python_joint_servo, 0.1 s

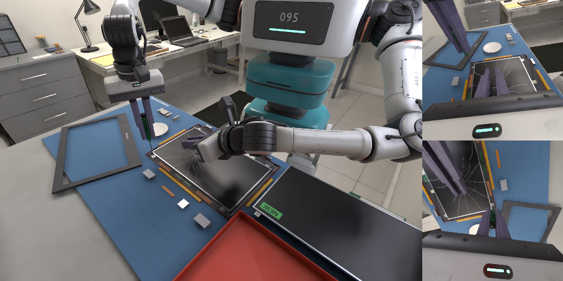R joints 118 36 -128 91 -67 71 164, 506 -232 101, 0 0 -100, 86 -51 0, 13. L joints 56 19 -69 84 -76 52 -57, 441 -140 61, -14 -86 -50, -99 16 0, 14. Torso joints 355. Base. Camera 801 195 443, -65 -46 -61, -56 83 -2
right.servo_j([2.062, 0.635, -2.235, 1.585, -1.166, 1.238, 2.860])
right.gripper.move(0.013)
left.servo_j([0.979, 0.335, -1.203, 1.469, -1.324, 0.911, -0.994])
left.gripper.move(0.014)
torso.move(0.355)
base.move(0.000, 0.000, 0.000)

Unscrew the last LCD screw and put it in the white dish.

right.servo_j([2.045, 0.641, -2.221, 1.585, -1.182, 1.239, 2.569])
right.gripper.move(0.000)
left.servo_j([0.979, 0.334, -1.202, 1.466, -1.323, 0.912, -0.996])
